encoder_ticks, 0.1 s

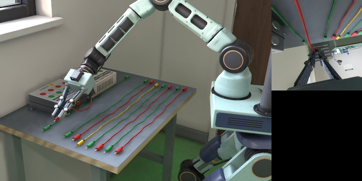R joints 19 55 28 91 61 42 48, 636 239 70, 23 83 -50, -97 23 -5, 12. Torso joints 288. Base. Camera 200 1249 640, 15 -90 -40, -98 -18 3
2267,2670,2371,3086,2741,2522,2599,12,288,0,0,2048

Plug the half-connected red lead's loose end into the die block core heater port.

2209,2580,2293,3047,2629,2577,2726,0,288,0,0,2048
